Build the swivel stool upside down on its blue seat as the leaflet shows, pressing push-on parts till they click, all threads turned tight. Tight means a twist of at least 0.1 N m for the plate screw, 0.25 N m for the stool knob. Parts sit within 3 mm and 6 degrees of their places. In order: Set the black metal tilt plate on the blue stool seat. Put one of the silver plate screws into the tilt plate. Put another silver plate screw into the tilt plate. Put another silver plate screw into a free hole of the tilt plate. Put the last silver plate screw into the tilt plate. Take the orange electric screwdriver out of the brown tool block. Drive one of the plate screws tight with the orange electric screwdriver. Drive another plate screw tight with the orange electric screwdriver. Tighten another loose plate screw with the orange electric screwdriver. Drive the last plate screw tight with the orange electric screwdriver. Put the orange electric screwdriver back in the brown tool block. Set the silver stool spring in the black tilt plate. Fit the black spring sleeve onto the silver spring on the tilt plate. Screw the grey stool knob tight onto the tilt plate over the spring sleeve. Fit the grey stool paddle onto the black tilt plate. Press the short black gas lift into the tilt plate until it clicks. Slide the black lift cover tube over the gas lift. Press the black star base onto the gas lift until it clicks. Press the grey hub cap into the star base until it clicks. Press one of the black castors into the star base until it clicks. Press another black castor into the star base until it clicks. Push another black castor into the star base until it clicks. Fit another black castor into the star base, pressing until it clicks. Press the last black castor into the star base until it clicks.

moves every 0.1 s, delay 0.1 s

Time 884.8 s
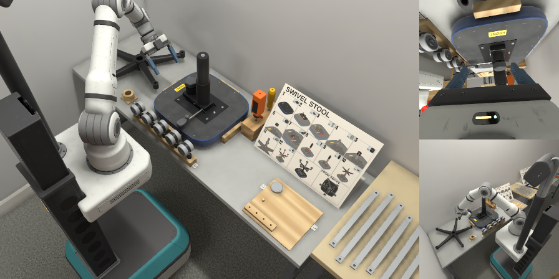C551 R453774570543576450578497563098e419671529

R464514547519540508500
R466514548520540506500
R466515550520540503500
R467515551520540500500
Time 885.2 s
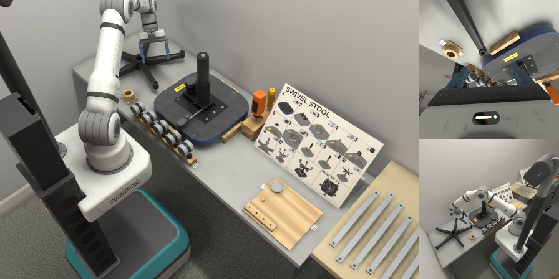C551 R438779589507591458599497512098e422679535

R467517553519539497500
R468519553518537495500
R469524551517534494500
R472527547515530494500
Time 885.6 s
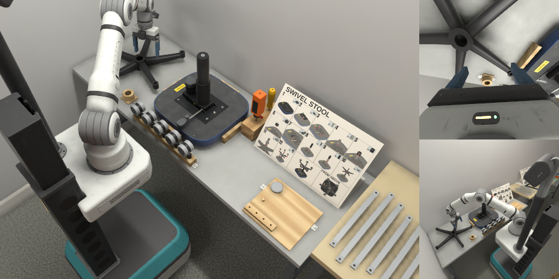C551 R423786612495599486589498454098e417687540

R481528535510522495500
R489525522507515496500
R496519510504508497500
R499512504
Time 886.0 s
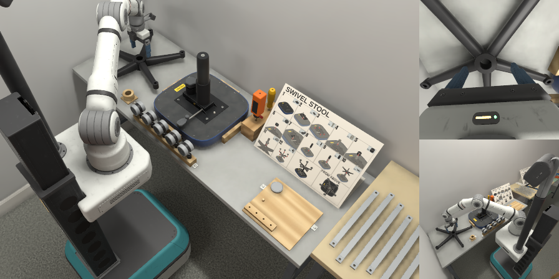C551 R416797624499600499572500431098e413695544

R500506501501501500500
R500502500501501500500
hold
hold
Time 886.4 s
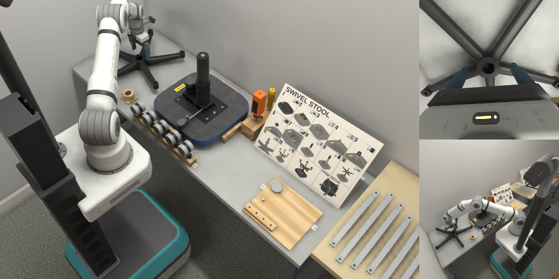C551 R416799625500600500571500430098e413696544

hold
R500508502
R500516503500501500500
R500524502
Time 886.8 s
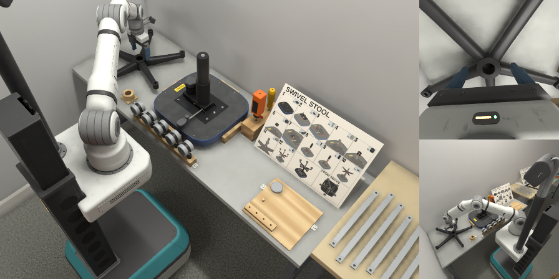C551 R416801625500600500571500430098e413696544

R500526501
R500522499
R500516500
R500507500
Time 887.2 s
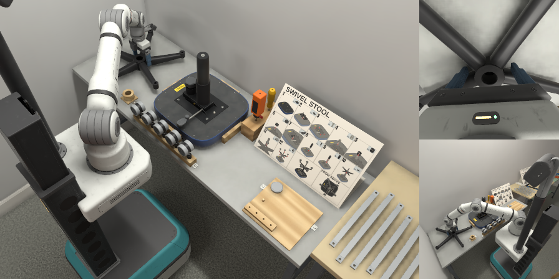C551 R416810626500600500570500429098e413703547

hold
hold
R500499500500500500460
R500500500500500500460
R500500500500500500460
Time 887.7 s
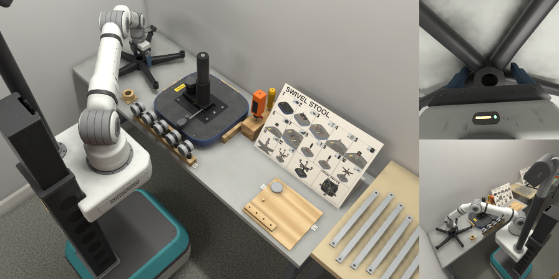C551 R416811626500600500570500429098e413704547

R500500500500500500460
R500499500500500500460
R500499500500500500460
R500499500500500500490
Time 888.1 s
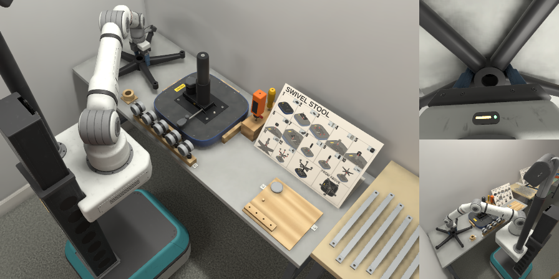C551 R416812626500600500570500429075e413704547

R500499500500500500490
R500499500500500500490
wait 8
R500487499
R502473497
R510455490
R519442479
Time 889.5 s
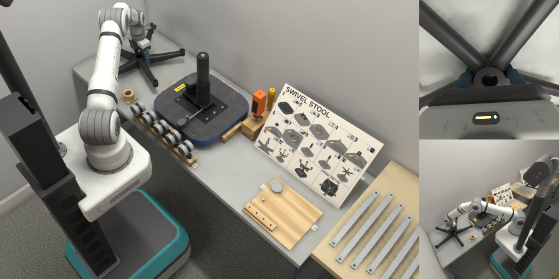C551 R416806625500600500570500429074e413701546

R528439469
R532442463
R535447459499500500500
R535448459
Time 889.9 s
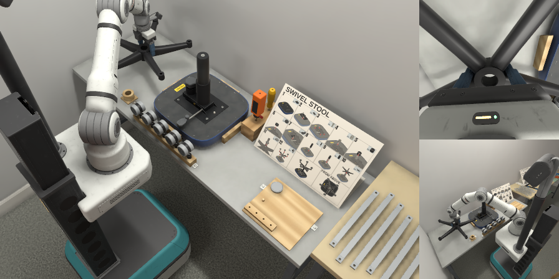C551 R429782611500600501571500429074e420675532

R534447458
R533446458
R532445459
R530444460
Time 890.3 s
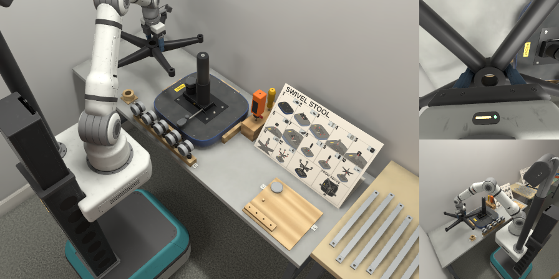C551 R441765596500600501571500429074e424661520

R530443460
R531444459
R533446458
R535450458
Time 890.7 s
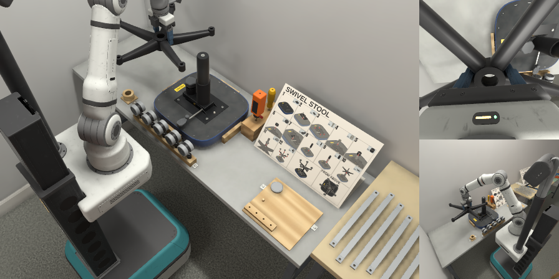C551 R455741578500600501571500429074e427646497

R539454457
R543457456
R546462455
R547467454
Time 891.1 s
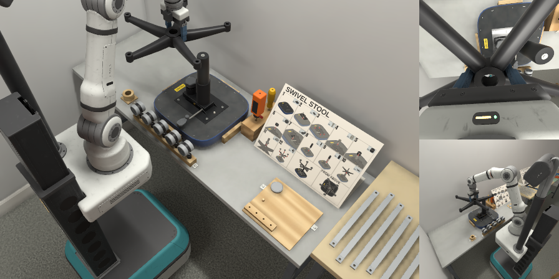C551 R469727562500600500571500430074e428641486

R548475455
R546484457
R535497467
R522508479
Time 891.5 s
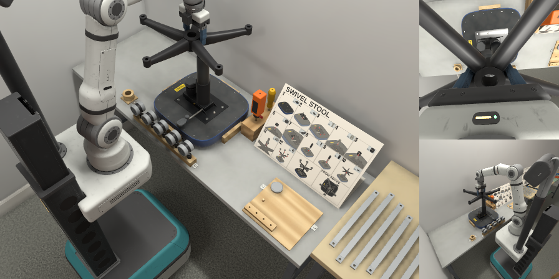C551 R488719545500600501571500430074e430638476

R510511490
R504508496
R501503498
hold
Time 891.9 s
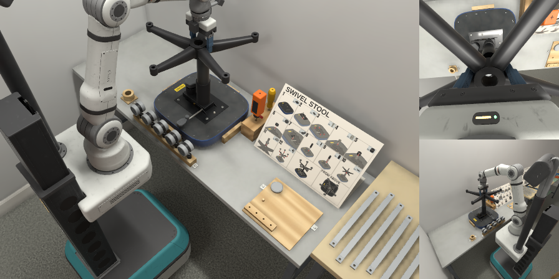C551 R492724541501600500571500429074e432638475

hold
hold
R500497500500500501500
hold
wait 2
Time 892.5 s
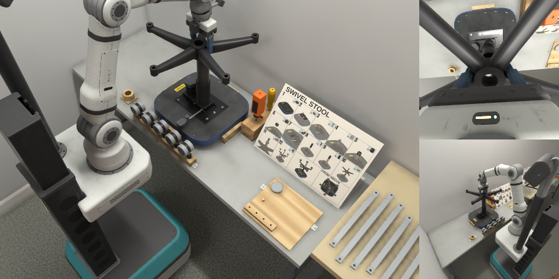C551 R492724541500600500571500429074e433638475

hold
hold
R499497499
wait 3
R504498504
R508500508
R509502509
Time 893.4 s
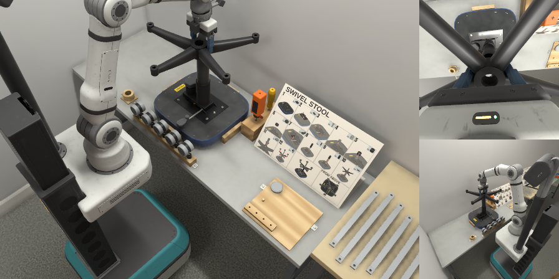C551 R493724542500600501571500429074e433639476

R507503506499499500500
R503501502
hold
hold
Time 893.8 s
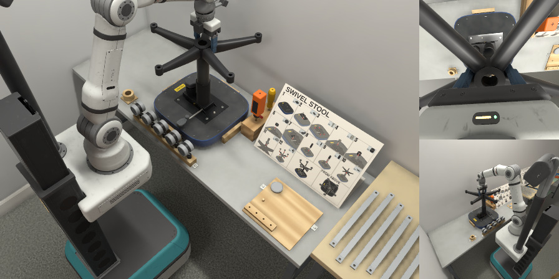C551 R496727545500600500571500430074e436640479

hold
R499498499
R499500499
R499502499
R499503499
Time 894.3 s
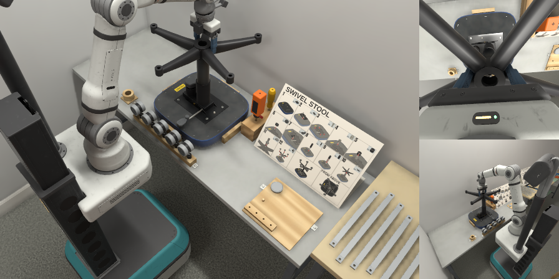C551 R495727544500600500571500430074e436640479

R500503499
R500503500
R500502500
R499502499
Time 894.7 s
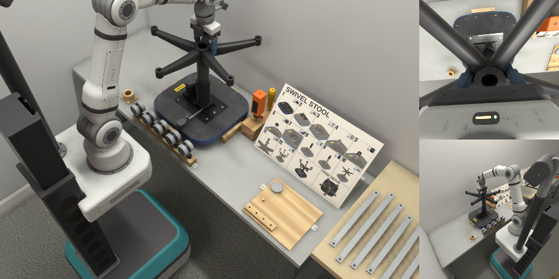C551 R495730544500600500571500430074e437641480

R499502499
R499503499
R499503500
R499503499
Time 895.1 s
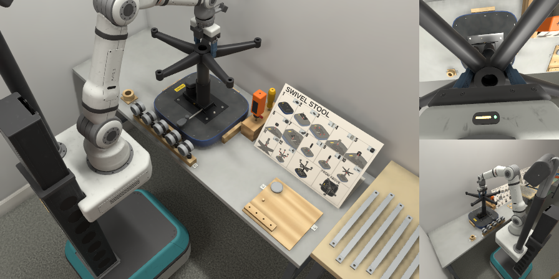C551 R495733544500600500571500430074e437641480

R499502499
R500502499
R500502500
R500503499
